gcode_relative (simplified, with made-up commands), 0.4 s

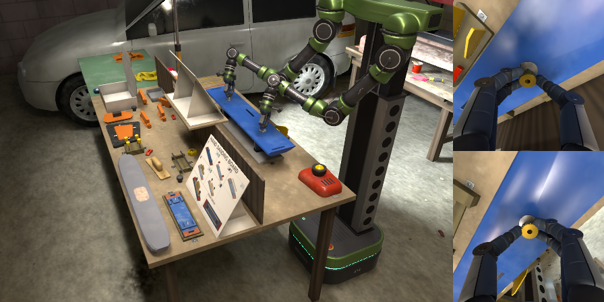R 441 -641 153, -2 -6 -100, -74 -67 6, 18, tips 0 -18 145, 12 16 147, -12 18 146. L 441 -204 152, 5 -12 -99, 75 66 -4, 17, tips 0 18 145, 12 -16 147, -12 -16 147. Base. Camera 1340 1360 1154, -34 -77 -54, -91 41 -1

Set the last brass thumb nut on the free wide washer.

T1 G91 G1 X-0.4 Y0.0 Z-8.5 A0.0 B0.0 C0.0 S2.9
T1 M100 (thumb) 0.0 -1.6 0.1
T1 M100 (index) 0.0 -1.0 -1.3
T2 G91 G1 X0.3 Y-0.6 Z-7.9 A0.0 B0.0 C0.0 S2.1
